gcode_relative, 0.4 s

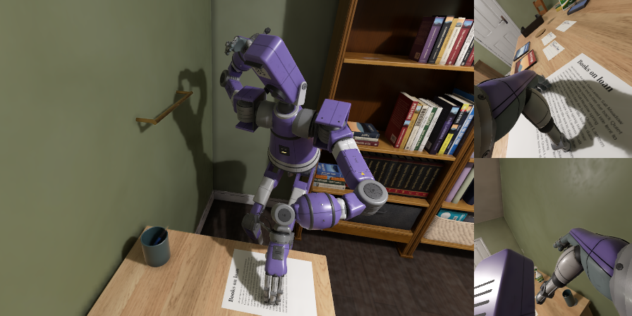R 172 -176 619, 74 58 -34, 67 -65 37, 96, tips 15 -12 123, 21 106 124, 4 106 125, -13 107 122. L 589 180 9, 1 0 -100, -94 -35 -1, 96, tips 15 20 119, 21 -113 120, 4 -114 121, -13 -114 118. Camera 1082 309 752, -76 -41 -51, -50 87 4

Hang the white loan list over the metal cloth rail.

T2 G91 G1 X-0.3 Y-0.2 Z-0.6 A0.0 B0.0 C0.0 S89.3
T2 M100 (thumb) -0.2 -15.3 5.2
T2 M100 (index) 0.0 14.5 4.9
T2 M100 (middle) -0.3 12.8 4.0
T2 M100 (ring) 0.1 15.3 4.4
